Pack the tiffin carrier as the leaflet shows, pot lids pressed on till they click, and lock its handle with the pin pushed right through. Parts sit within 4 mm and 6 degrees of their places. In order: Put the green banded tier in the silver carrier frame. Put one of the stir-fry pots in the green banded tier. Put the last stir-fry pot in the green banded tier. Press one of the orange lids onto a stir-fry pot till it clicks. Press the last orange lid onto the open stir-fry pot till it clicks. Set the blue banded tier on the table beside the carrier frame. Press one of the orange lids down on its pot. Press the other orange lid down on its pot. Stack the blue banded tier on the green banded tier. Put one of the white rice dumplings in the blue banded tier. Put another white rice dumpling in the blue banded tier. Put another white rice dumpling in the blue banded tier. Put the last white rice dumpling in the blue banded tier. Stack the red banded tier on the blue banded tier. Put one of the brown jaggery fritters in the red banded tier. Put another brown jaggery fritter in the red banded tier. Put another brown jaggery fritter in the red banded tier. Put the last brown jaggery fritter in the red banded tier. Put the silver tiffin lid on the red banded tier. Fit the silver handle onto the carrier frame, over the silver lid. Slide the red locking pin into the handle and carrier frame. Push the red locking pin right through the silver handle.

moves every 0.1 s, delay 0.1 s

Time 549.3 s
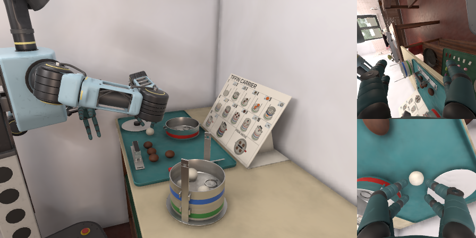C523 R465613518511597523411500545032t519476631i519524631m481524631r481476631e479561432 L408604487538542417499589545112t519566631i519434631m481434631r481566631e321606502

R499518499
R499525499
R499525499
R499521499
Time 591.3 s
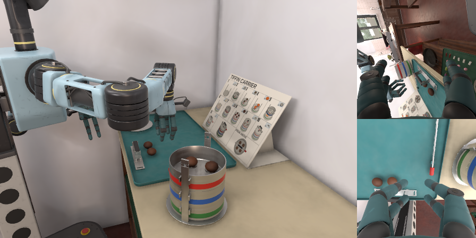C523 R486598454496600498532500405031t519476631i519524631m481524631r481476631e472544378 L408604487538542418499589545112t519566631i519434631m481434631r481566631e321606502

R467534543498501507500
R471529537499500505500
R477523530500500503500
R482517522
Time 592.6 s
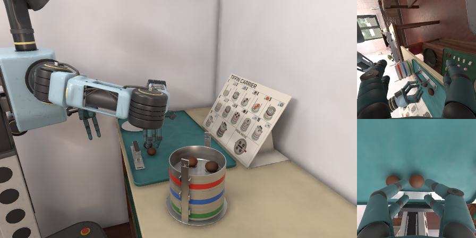C523 R472617472487599496532500405031t519476631i519524631m481524631r481476631e481553399 L408604487538542417499589545112t519566631i519434631m481434631r481566631e321606502

R499521500
R499515500
R499508500
R499504500
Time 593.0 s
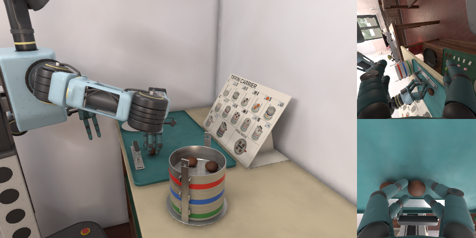C523 R472623472486599496532500405031t519476631i519524631m481524631r481476631e480555399 L408604487538542417499589545112t519566631i519434631m481434631r481566631e321606502

hold
Rt500505500i500495500m500495500r500505500
Rt500511500i500489500m500489500r500511500
Rt500511500i500489500m500489500
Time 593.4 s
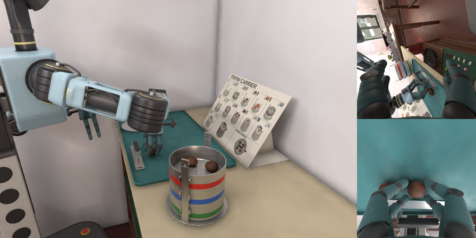C523 R472624472487599496531500405028t519478631i519522631m481522631r481478631e480556399 L408604487538542417499589545112t519566631i519434631m481434631r481566631e321606502

Rt500505500i500496500m500496500r500505500
Rt500500499i500498499m500498499r500501499
Rm500498498
Ri500497498
Ri500498499
hold
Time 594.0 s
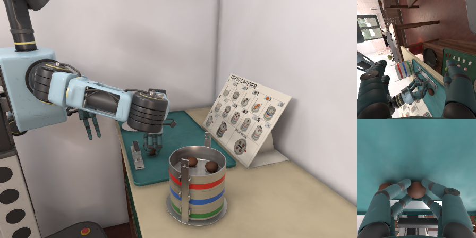C523 R472624472487599496531500405020t519482631i519518631m481518631r481482631e480556399 L408604487538542417499589545112t519566631i519434631m481434631r481566631e321606502

Rm500499500
hold
hold
R499490499
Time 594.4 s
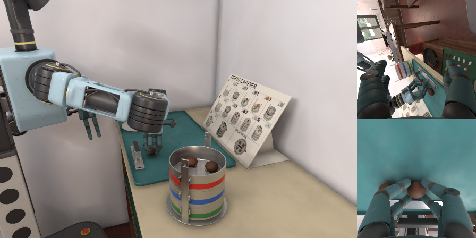C523 R472624472487599496531500405019t519482631i519517631m481518631r481482630e480556399 L408604487538542417499589545112t519566631i519434631m481434631r481566631e321606502

R500480498
R501468495m500498499
R503459490
R506452481
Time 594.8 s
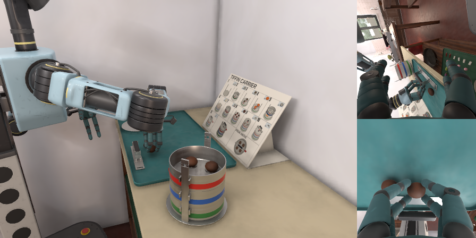C523 R472619472487599496531501405019t519482631i519517631m481518631r481482630e480554398 L408604487538542417499589545112t519566631i519434631m481434631r481566631e321606502

R510449472499500501500
R515451461499499502500m500499500
R518456453498499503500
R521463446498499504500
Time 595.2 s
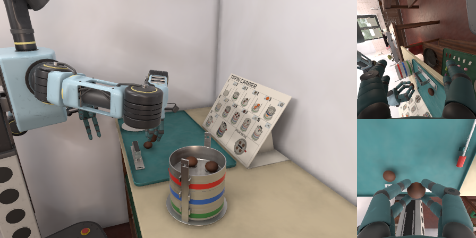C523 R475605465487599496531501405019t519482631i519517631m481518630r481482630e478548390 L408604487538542417499589545112t519566631i519434631m481434631r481566631e321606502

R522469441498499504500
R524474439498499504500
R524477438498499503500
R524478438498500503500
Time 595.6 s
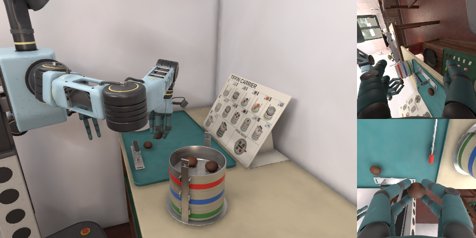C523 R483593446483598495532501405019t519482631i519517631m481518631r481482630e470543375 L408604487538542417499589545112t519566631i519434631m481434631r481566631e321606502

R524479437498500503500
R524479437498500503500
R524481436497499503500
R524484437497499503500
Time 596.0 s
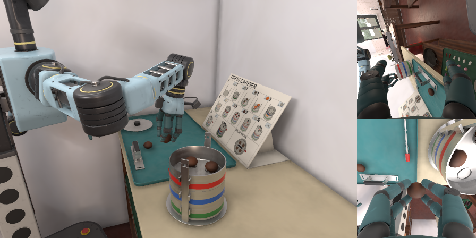C523 R491586426479598494532501405019t519482631i519517631m481518631r481482630e461540365 L408604487538542417499589545112t519566631i519434631m481434631r481566631e322606502

R523488439498499503500
R521494445e488501490
R517500453498499502500
R512507465
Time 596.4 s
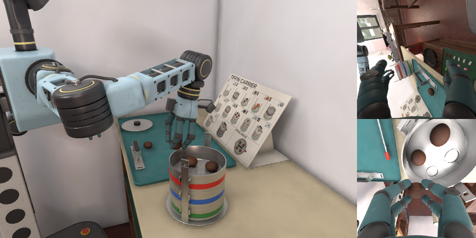C523 R499582406476597493533501406019t519482631i519517631m481518631r481482630e455539361 L408604487538542417499589545112t519566631i519434631m481434631r481566631e321606502

R508511477
R504509488
R501505494
R500501498500500499500
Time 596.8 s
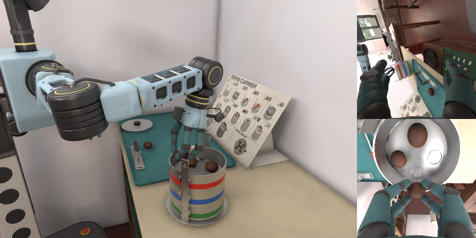C523 R503584397475596491534500406019t519482631i519517631m481518631r481482630e454539359 L408604487538542417499589545112t519566631i519434631m481434631r481566631e322606502

hold
hold
hold
R498507501
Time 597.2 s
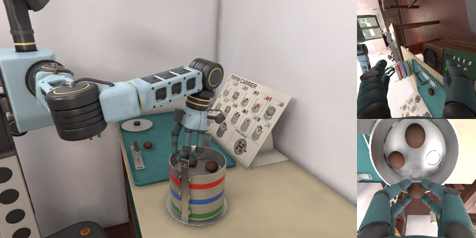C523 R503585396475597491534500406019t519482631i519517631m481518631r481482630e453539359 L408604487538542417499589545112t519566631i519434631m481434631r481566631e322606502

R498515502
R498523501
R499526501500501499500
R499525500
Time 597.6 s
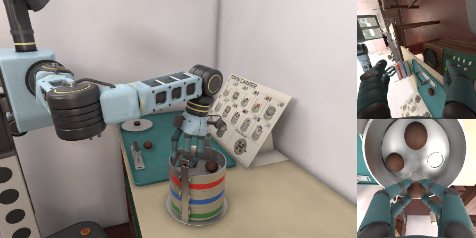C523 R503590396475596491534500406019t519482631i519517631m481518631r481482630e453539359 L408604487538542417499589545112t519566631i519434631m481434631r481566631e322606502

R499521500
R498515500
R499510500i500499500
R499506501t500501500m500499500r500501500
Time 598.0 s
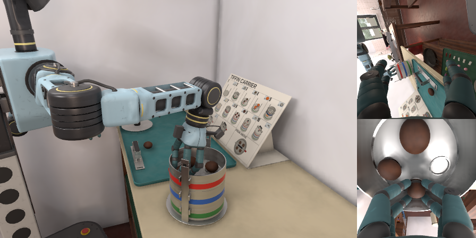C523 R503597396476597491533500406019t519482631i519517631m481518631r481482630e453539359 L408604487538542417499589545112t519566631i519434631m481434631r481566631e322606502

Rt500499500i500501500m500501500r500499500
Rt500496500i500503500m500504500r500496500
hold
Ri500503500
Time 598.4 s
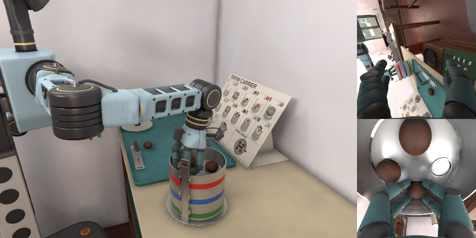C523 R503598396476597491533500406023t519480631i519519631m481520631r481480630e453539359 L408604487538542417499589545112t519566631i519434631m481434631r481566631e322606502

R499499500i500503500r500499500
Rt500499500m500501500r500499500
Rm500501500
Ri500501500
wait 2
R498490501m500501500
R498480502
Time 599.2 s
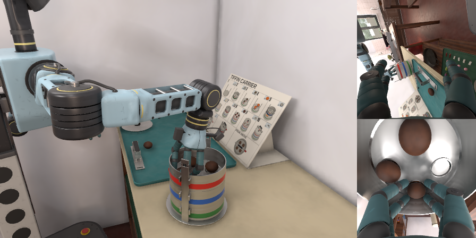C523 R503598396476597491533500406029t519478631i519523631m481522631r481478631e453539359 L408604487538542417499589545112t519566631i519434631m481434631r481566631e322606502

R497467505
R494460511t500498500i500501500m500501500r500498500
R488463526501500498500
R482472541501500496500
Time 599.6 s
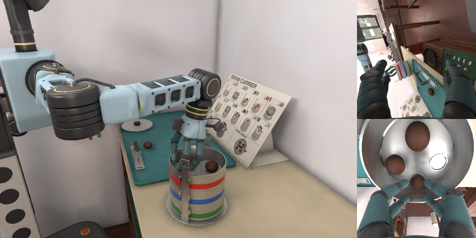C523 R503590398476597492533500406029t519477631i519523631m481523631r481477631e453539359 L408604487538542417499589545112t519566631i519434631m481434631r481566631e322606502

R476487554502500494500i500501500
R473499561502500493500
R472509564503500493500
R472514564504500493500
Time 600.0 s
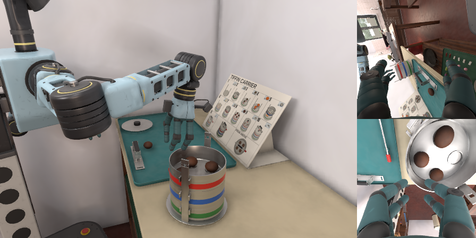C523 R497584413483598493533499406032t519476631i519524631m481524631r481476631e455539361 L408604487538542417499589545112t519566631i519434631m481434631r481566631e322606502

R471517564504501492500
R471519564504501492500
R471520564504501492500e528505527 Le500499500
R471520564504500492500e529505533
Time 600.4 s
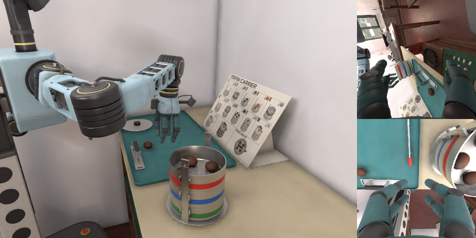C523 R488589433491600496533499405032t519476631i519524631m481524631r481476631e462541366 L408604487538542418499589545112t519566631i519434631m481434631r481566631e322606502

R472519564504500491500e531506540
R471519564504500491500
R471520564504500492500
R471520564505500492500
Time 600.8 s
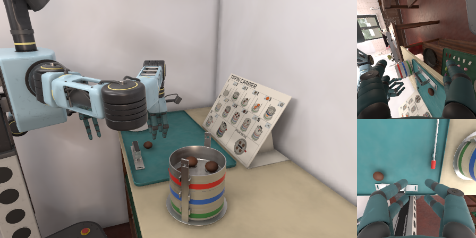C523 R480595454501600499532498405032t519476631i519524631m481524631r481476631e473543379 L408604487538542418499589545112t519566631i519434631m481434631r481566631e322606502

R472522562504500492500
R473523559504500492500
R476526551
R480527541503500496500
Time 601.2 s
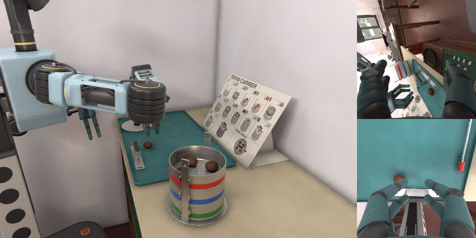C523 R472602474510600502532499405032t519476631i519524631m481524631r481476631e481548398 L408604487538542418499589545112t519566631i519434631m481434631r481566631e322606502

R486527528
R492523516
R495516508
hold
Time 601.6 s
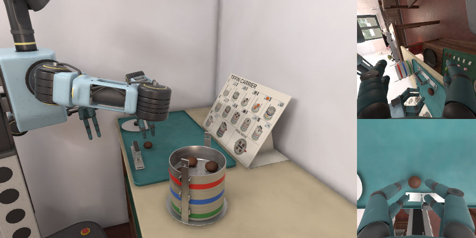C523 R467611485513599504532499405032t519476631i519524631m481524631r481476631e483553411 L408604487538542417499589545112t519566631i519434631m481434631r481566631e322606502

hold
R499501500
hold
hold
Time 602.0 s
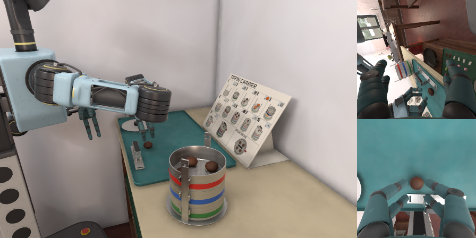C523 R466613486513599504532500405032t519476631i519524631m481524631r481476631e483554411 L408604487538542417499589545112t519566631i519434631m481434631r481566631e322606502

hold
R500509499
R500519499500501500500
R500525499
R500526500
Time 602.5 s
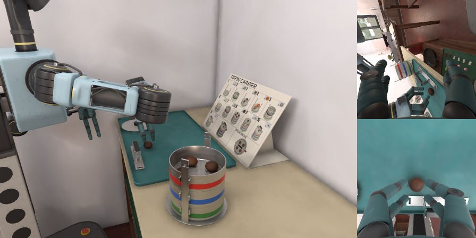C523 R466617486513599504531500405032t519476631i519524631m481524631r481476631e482555411 L408604487538542417499589545112t519566631i519434631m481434631r481566631e322606502

R500521500
R499516500
hold
R499504499
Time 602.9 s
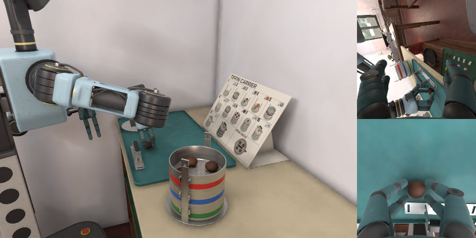C523 R467624486513599504531500405032t519476631i519524631m481524631r481476631e482558412 L408604487538542417499589545112t519566631i519434631m481434631r481566631e322606502

hold
Rt500505500i500494500m500495500r500505500
Rt500511500i500488500m500489500r500511500
Rt500511500m500489500
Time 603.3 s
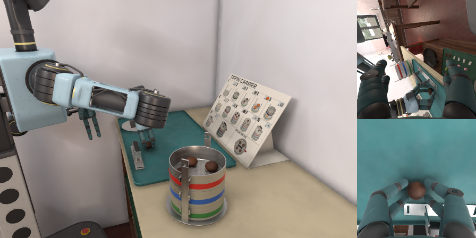C523 R467624486513599504531500405028t519478631i519522631m481522631r481477631e482558411 L408604487538542417499589545112t519566631i519434631m481434631r481566631e322606502

Rt500505500i500498500m500495500r500505500
Rt500499499i500498498m500498498r500502499
Ri500497498
hold
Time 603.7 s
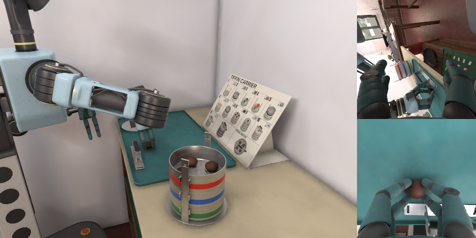C523 R467624486513599504531500405020t519482631i519518631m481518631r481481631e482558411 L408604487538542417499589545112t519566631i519434631m481434631r481566631e322606502

Ri500498499m500498499r500502499
Rt500501500
hold
Ri500499500
hold
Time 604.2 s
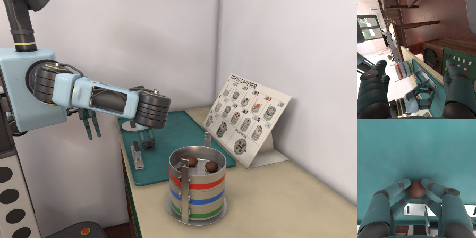C523 R467624486513599504531500405020t519481631i519517630m481518630r481481631e482558411 L408604487538542417499589545112t519566631i519434631m481434631r481566631e322606502

hold
R501490497
R503481493
R508471484500503500500
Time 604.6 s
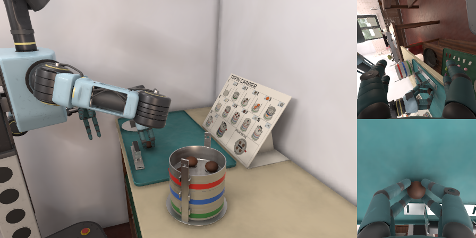C523 R467623485513599504531500405020t519482631i519517631m481518630r481481631e482558411 L408604487538542417499589545112t519566631i519434631m481434631r481566631e322606502

R512467473500507499500
R519465461500514499500
R524465451500522498500m500499500
R528466445500528498500e485478445
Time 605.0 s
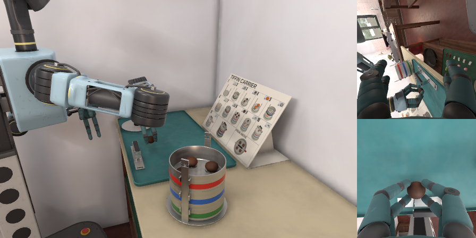C523 R472612477514599504522501402020t519482631i519517631m481518630r481481631e481553402 L408604487538542417499589545112t519566631i519434631m481434631r481566631e322606502

R529467442500531498500e480478446
R529468441499532498500m500498500
R529468440499533498500
R530468440498533497500
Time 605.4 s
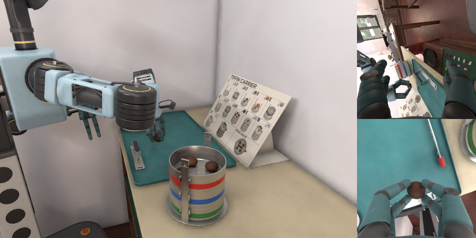C523 R481602458517599499488501401020t519482631i519517631m481518631r481481631e476546384 L408604487538542417499589545112t519566631i519434631m481434631r481566631e321605502

R530468440498533497500
R530469440498533497500
R531470439498533498500
R531472438497533498500e473495474
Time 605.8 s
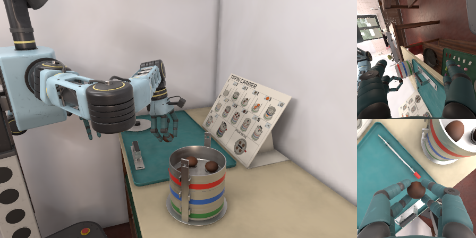C523 R492592439518598492453501412020t519482631i519517631m481518631r481481631e466541370 L408604487538542417499589545112t519566631i519434631m481434631r481566631e321605502

R531474438497533498500e477497479
R532478437497533498500e479499483
R532482436497533498500e482499485
R532487436497532498500
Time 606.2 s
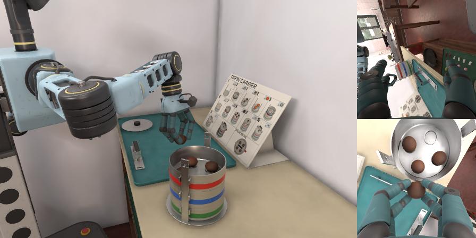C523 R502584418515598484425500434019t519482631i519517631m481518631r481481631e457539362 L408604487538542417499589545112t519566631i519434631m481434631r481566631e322606502

R532492437497530498500
R528498443497524499500
R524502450497517499500
R518507463498510499500
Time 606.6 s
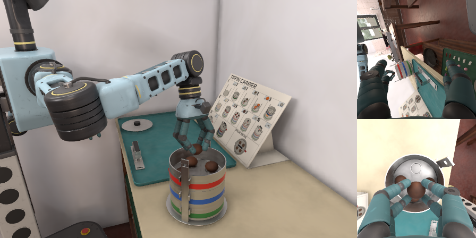C523 R513582399509597478408500461019t519482631i519517631m481518631r481481631e453539359 L408604487538542417499589545112t519566631i519434631m481434631r481566631e321606502

R512511475
R506509486
R502505493
hold
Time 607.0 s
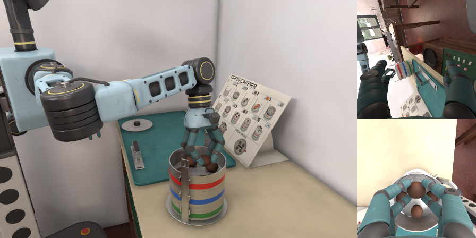C523 R517585390508597476406500466019t519482631i519517631m481518631r481481631e451539358 L408604487538542417499589545112t519566631i519434631m481434631r481566631e321606502

hold
hold
R498507500
R498515500
R498523500
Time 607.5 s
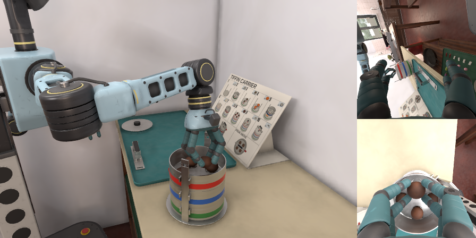C523 R517586390509597476406500466019t519482631i519517631m481518631r481481631e451539358 L408604487538542417499589545112t519566631i519434631m481434631r481566631e321606502

R498525500
R498524500
R498521500
R499515500r500502499
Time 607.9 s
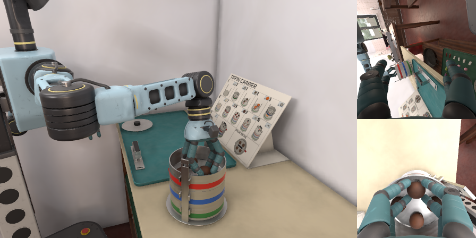C523 R517593390508597476406500466019t519482631i519517631m481518631r481481631e451539358 L408604487538542417499589545112t519566631i519434631m481434631r481566631e321606502

R499511501i500499500
Rm500499500r500501500
Rt500499500i500501500m500501500r500499500
Rt500496500i500503500m500504500r500496500
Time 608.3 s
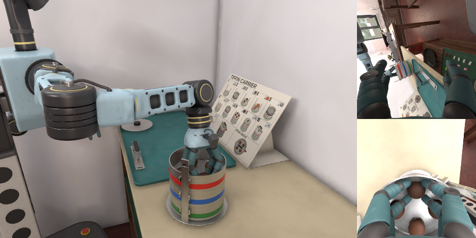C523 R517598390509597476406500466020t519482631i519517631m481518631r481482630e451539358 L408604487538542417499589545112t519566631i519434631m481434631r481566631e321606502

Ri500504500r500496500
Ri500503500
Ri500503500m500502500
hold
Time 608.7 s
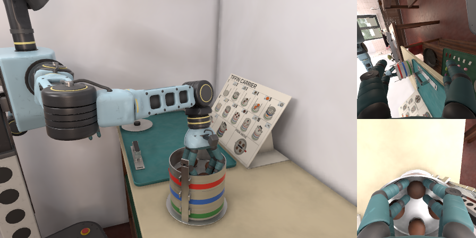C523 R517598390509597476406500466027t519478631i519521631m481521631r481478631e451539358 L408604487538542417499589545112t519566631i519434631m481434631r481566631e321606502

Rt500499500i500502500m500501500
Rm500501500
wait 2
R498490501
R497480504
R493470512
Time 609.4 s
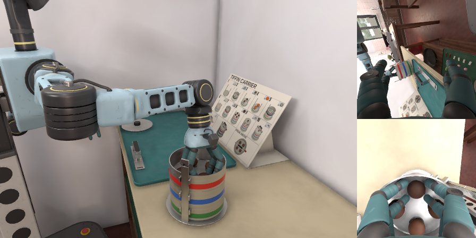C523 R517597390509597476406500466030t519477631i519523631m481523631r481478631e451539358 L408604487538542417499589545112t519566631i519434631m481434631r481566631e321606502

R488465522500499500500t500494500i500506500m500506500r500493500
R481468537500496500500
R475474549501491500500
R470483558502485501500
